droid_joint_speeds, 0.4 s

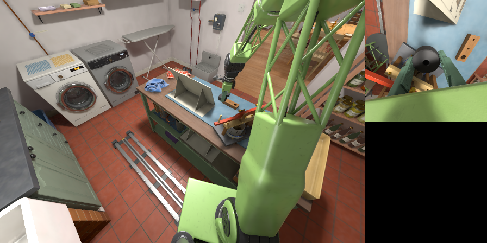R joints -9 28 118 1 34 -80, 712 107 222, 0 1 -100, 100 -3 0, 55. Torso joints 671. Base. Camera 15 213 766, 61 15 -78, 24 -97 0

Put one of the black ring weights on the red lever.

[-0.07, -0.31, 0.35, -0.01, -0.04, -0.06, 0.56, 0.000, 0.000, 0.000, 0.000]
